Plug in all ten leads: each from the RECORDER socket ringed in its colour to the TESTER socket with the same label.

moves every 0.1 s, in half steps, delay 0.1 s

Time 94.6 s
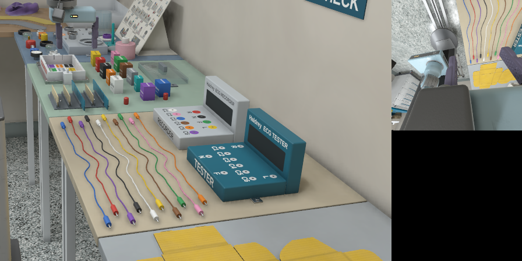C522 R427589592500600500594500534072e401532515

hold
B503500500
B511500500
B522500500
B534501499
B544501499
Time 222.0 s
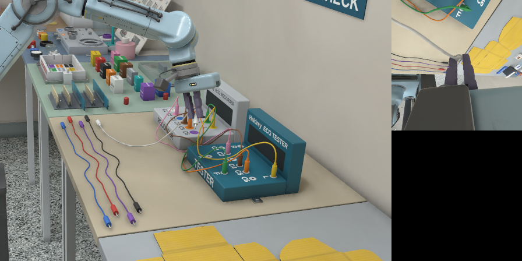C522 R510620577527594481582467454010e416562582

R536492575530522487500
R536494572531522486500
R534500571531522486500
R533506572530522487500
R533518572530522487500
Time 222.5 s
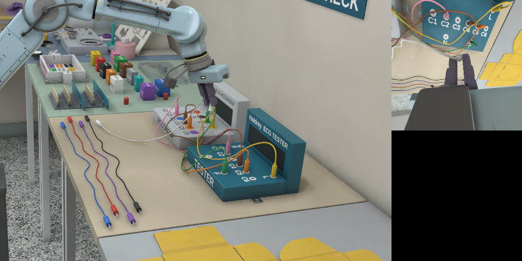C522 R520619597536593500566474429010e420566586

R531528565528522486500
R526546551530522484500
R519564538531522486500
R510574518530522487500
R504576504530522487500
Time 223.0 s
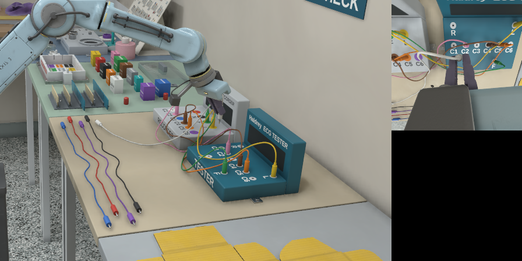C522 R526633609549585516547489412010e422569589

R500568497525520489500
R499552496517516491500
R497534497511510494500
R499520499
R500508497
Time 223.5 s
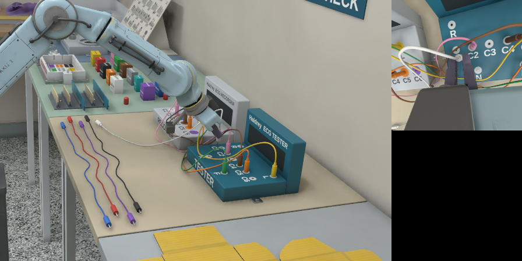C522 R526645609558579522535500406010e424569586

hold
R500500500
hold
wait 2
R501506501
R504510507
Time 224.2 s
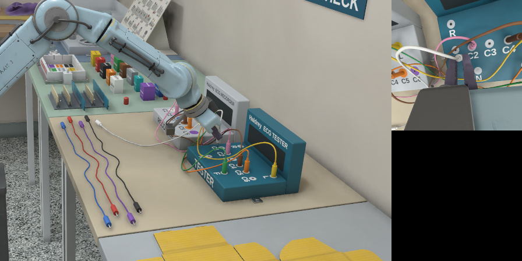C522 R526646609558579522535500406010e424570586

R511508514
R514502520
R513500518
R507502510
R504502504
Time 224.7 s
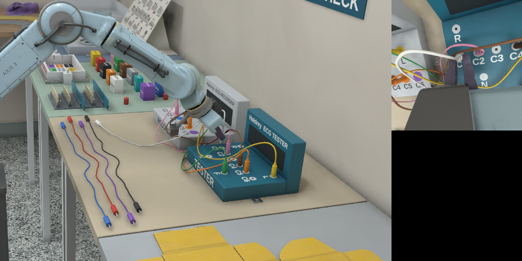C522 R529648613557579522535500406010e426573589

R501506501
R500512500
R500518497
R499522501
R500526500
